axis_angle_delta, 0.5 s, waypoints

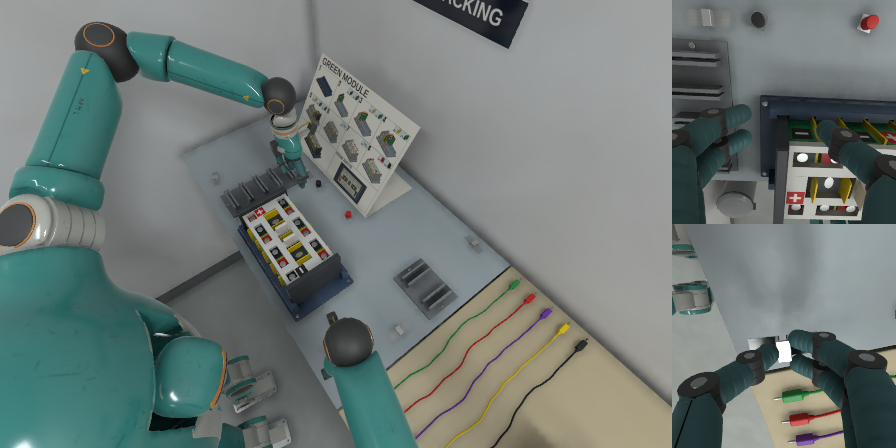R 383 -81 60, 0 0 -100, 100 2 0, 8, tips 0 -13 145, 12 12 146, -12 12 146. L 448 390 149, 0 -1 -100, 20 -98 1, 53, tips 0 36 146, 12 -34 146, -12 -34 146. Base. Camera 337 -166 770, 20 50 -84, 91 -41 -2

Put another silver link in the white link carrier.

right position: 1.8 10.8 9.2; rotation: 0.00 0.01 -1.00 33.2; gripper: 0.0; thumb: 0.0 0.9 -0.3; index: 0.0 -0.7 -0.2; middle: 0.0 -0.6 -0.3
left position: 6.1 11.0 -6.2; rotation: 0.80 -0.01 -0.61 1.0; thumb: 0.0 0.0 0.0; index: 0.0 0.0 0.0; middle: 0.0 0.0 0.0
base: 0.0 0.0 0.0
